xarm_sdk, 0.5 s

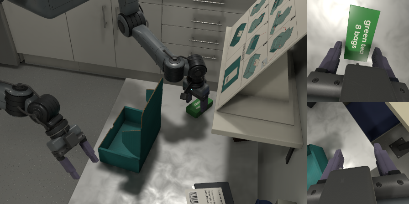R 327 -274 157, 64 0 -77, 0 -100 0, 66. L 386 271 47, 2 17 -99, 99 -12 0, 66. Base. Camera 857 -643 990, -44 59 -68, 79 61 1
right.set_servo_cartesian([326.9, -274.4, 157.4, -180.0, -40.1, 0.0])
right.set_gripper_position(599)
left.set_servo_cartesian([385.7, 271.3, 47.2, -179.8, -9.6, 82.8])
left.set_gripper_position(597)
base.move(0.0, 0.0, 0.0)

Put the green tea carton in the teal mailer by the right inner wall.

right.set_servo_cartesian([326.8, -274.4, 157.3, -179.9, -40.1, 0.0])
left.set_servo_cartesian([384.7, 270.7, 20.2, -179.8, -9.6, 82.8])
left.set_gripper_position(570)
base.move(-0.2, 0.0, 0.0)
